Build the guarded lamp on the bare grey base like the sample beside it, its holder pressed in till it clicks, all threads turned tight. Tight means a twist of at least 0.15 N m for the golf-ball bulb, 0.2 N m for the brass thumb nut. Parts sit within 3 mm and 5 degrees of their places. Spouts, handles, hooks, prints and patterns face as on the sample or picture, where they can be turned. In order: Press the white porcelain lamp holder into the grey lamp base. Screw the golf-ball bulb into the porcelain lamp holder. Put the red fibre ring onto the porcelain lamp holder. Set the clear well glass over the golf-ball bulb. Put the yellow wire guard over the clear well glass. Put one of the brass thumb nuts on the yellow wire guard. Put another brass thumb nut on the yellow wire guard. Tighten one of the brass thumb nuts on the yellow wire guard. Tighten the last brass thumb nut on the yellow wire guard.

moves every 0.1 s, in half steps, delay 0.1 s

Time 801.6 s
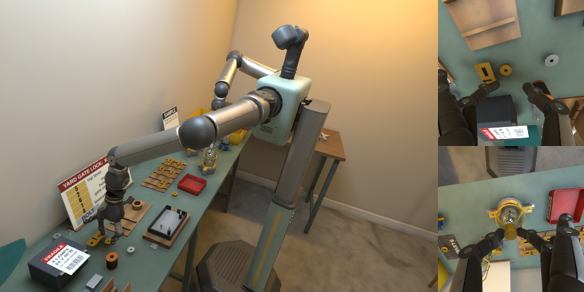C527 R517663565500600500462500407017t500481644i523587641m500516646r477579645e534556628 L431691417490598486583500444040t500530645i523398629m500472647r477399631e498577415

Rt500499500m500499500 L502492502
R502494502m500501500 L502488502
R502490502t500499500 L502486502
R504484501500498502500i500498501 L502484502
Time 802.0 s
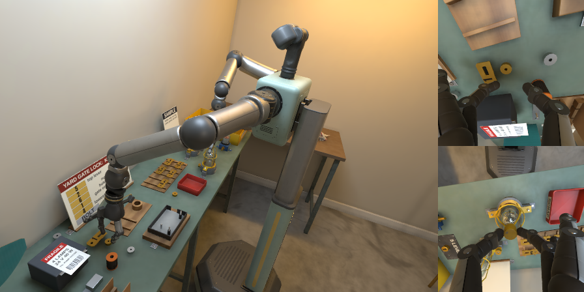C527 R517662565500600500462500407021t500479645i523587641m500518646r477579645e534556628 L431690417490598486583500444040t500530645i523398629m500472647r477399631e499577414

R505470505500484502500t500498500m500501500 L502484500
R508458511501468504500t500494500i500501499m500506500r500504498 L504486499
R518462534501448506500t500490500i500510494m500510500r500513492 L504486499
R532476558501432506500t500492500i500513491m500509500r500517489 L504484501500502500500
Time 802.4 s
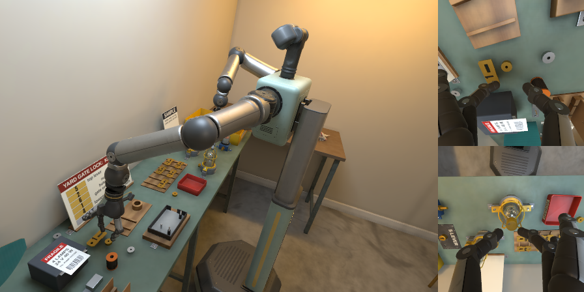C527 R518655567498600500479500402027t500476645i523586641m500521646r477581644e537551629 L431687417490598486583500444040t500530645i523398629m500472647r477399631e500577413

R536502571499426506500t500495500i500513491m500506500r500516489e553486564 L505484503500516500500
R536526573497424509500i500508493m500503500r500511492e556504568 L503484504500534500500
R536538571497424509500i500505496r500507494 L504486499500554500500
R536542567497424507500i500504496m500501500r500505496 L504486497500570500500
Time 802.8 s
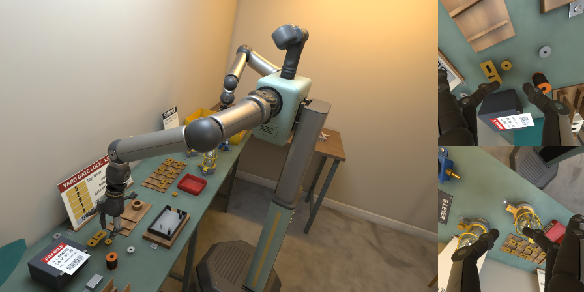C527 R525657582493600497534500406041t500470645i523599633m500528646r477599632e548548643 L431684417488598488571500430040t500530645i523398629m500472647r477399631e503577411

R536546567497424507500i500503497 L506488497500576500500
R533548563495422507500i500504496 L504488499500578500500
R529548554493422505500e577554560 L504490499498580500500
R521542543492426503500i500504496e564560546 L504494499500578500500
